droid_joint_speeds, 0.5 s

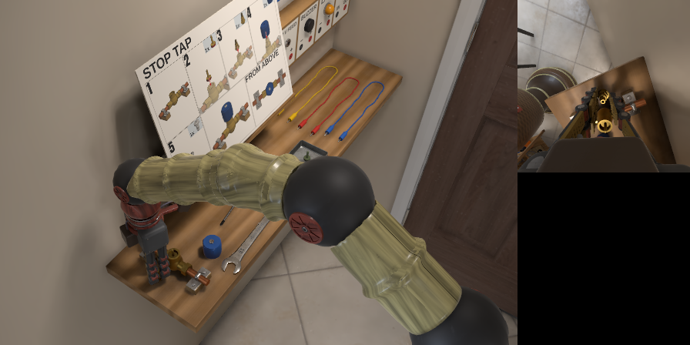R joints 14 11 39 75 0 54 -70, 621 -143 40, 0 0 -100, 83 -56 0, 23. Torso joints 119. Camera 206 371 1040, 23 -63 -74, -93 -37 3

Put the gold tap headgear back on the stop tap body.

[0.00, 0.01, 0.00, -0.01, 0.00, 0.01, 0.00, 0.93, 0.000]
